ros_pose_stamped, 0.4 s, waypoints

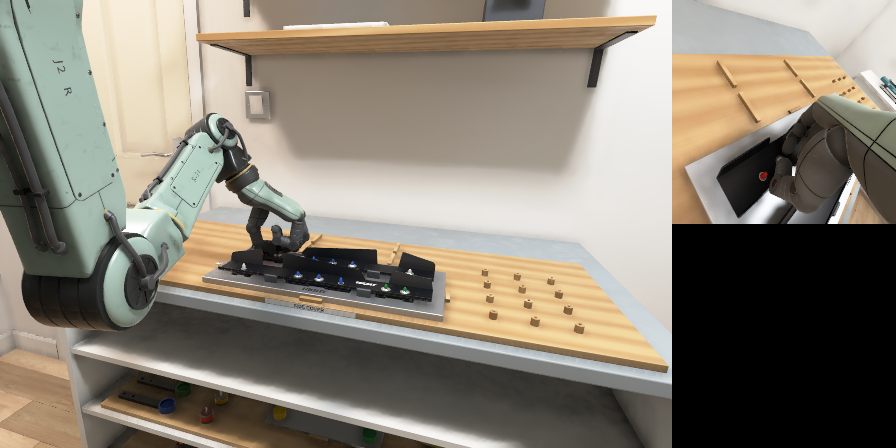R 518 143 37, 0 5 -100, 72 -69 -4, 1, tips 23 41 126, 24 71 128, 8 52 84, -13 49 75. Base. Camera -8 -375 312, 78 56 -27, 59 -81 3
pose: {position: {x: 0.5185, y: 0.1430, z: 0.0371}, orientation: {x: -0.919, y: -0.393, z: -0.009, w: 0.023}}
gripper: {position: 0.0007}
thumb: {thumb_x: 0.0227, thumb_y: 0.0415, thumb_z: 0.1265}
index: {index_x: 0.0245, index_y: 0.0706, index_z: 0.1284}
middle: {middle_x: 0.0077, middle_y: 0.0520, middle_z: 0.0840}
ring: {ring_x: -0.0134, ring_y: 0.0486, ring_z: 0.0751}
base: {forward: 0.0000, left: 0.0000, turn_left: 0.000}

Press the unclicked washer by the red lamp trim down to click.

pose: {position: {x: 0.5165, y: 0.1450, z: 0.0367}, orientation: {x: -0.919, y: -0.394, z: -0.009, w: 0.024}}
gripper: {position: 0.0000}
thumb: {thumb_x: 0.0222, thumb_y: 0.0430, thumb_z: 0.1282}
index: {index_x: 0.0244, index_y: 0.0687, index_z: 0.1307}
middle: {middle_x: 0.0077, middle_y: 0.0520, middle_z: 0.0900}
ring: {ring_x: -0.0134, ring_y: 0.0487, ring_z: 0.0799}
